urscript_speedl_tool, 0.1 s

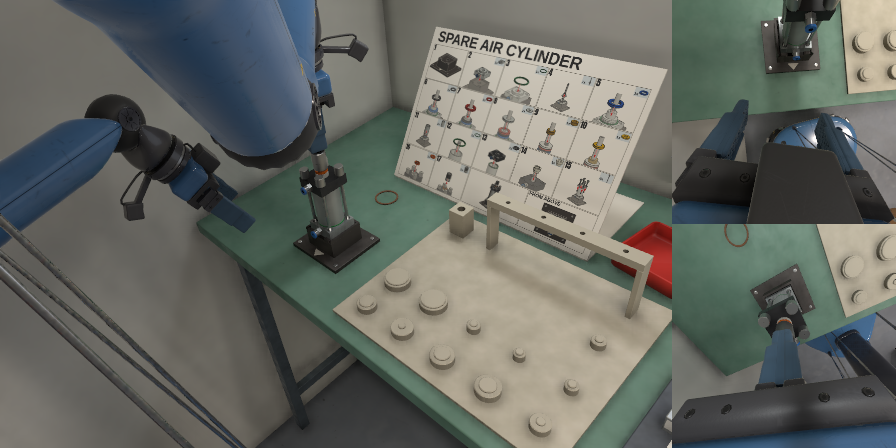R -96 417 746, 0 100 -1, 42 -1 -91, 0. L -237 476 679, 45 86 22, 45 0 -89, 80. Base. Camera 1431, -10 61 78, 99 15 0

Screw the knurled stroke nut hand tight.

speedl(in_tool([0.000, 0.001, 0.013, -0.02, 0.02, -2.30]), a=5) # right
rq_move(254) # right
speedl(in_tool([0.000, 0.000, 0.000, 0.00, 0.00, 0.00]), a=5) # left
rq_move(38) # left
set_base([0.000, 0.000, 0.00])
